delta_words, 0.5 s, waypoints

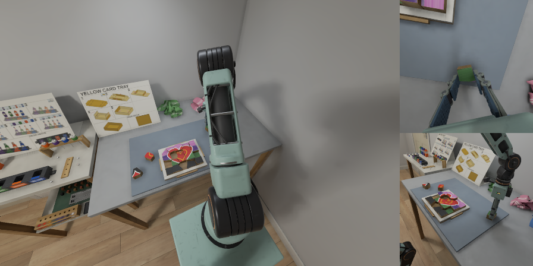R 70 654 645, 0 100 0, -71 0 70, 41. Base. Camera 705, 0 75 66, 100 0 0

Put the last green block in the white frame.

R left 25 up 24 near 28 ccw 6 close 10
